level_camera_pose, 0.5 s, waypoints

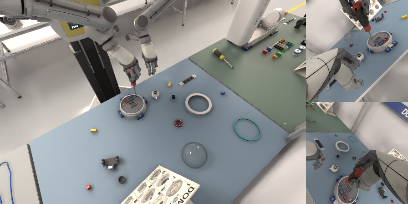R -119 501 523, 2 100 1, 84 -1 -55, 26, tips 15 28 134, 25 69 135, 6 71 135, -11 65 132. L -49 612 675, 0 100 0, -40 0 92, 42, tips 14 -22 134, 26 -80 135, 7 -80 135, -11 -44 71. Base. Camera 705, -3 81 59, 100 4 0
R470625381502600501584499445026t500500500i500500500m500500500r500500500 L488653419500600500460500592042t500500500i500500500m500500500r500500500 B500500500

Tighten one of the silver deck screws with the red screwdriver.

R471625380501600498487499401012t493518495i498489497m501493498r500501500
